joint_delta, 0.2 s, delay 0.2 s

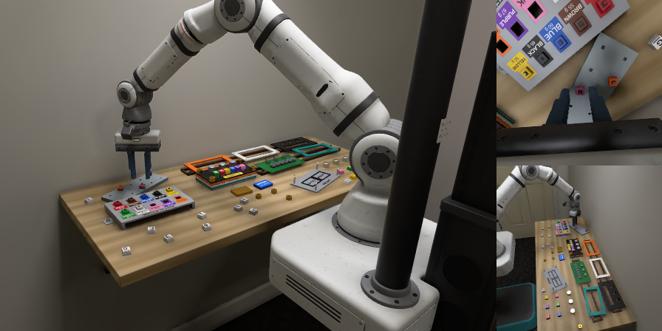R joints -23 46 85 0 49 58, 630 247 58, 0 0 -100, 57 82 0, 28. Torso joints 433. Camera -328 664 498, 71 -59 -37, -63 -78 3

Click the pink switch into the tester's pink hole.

R508517483501501572500
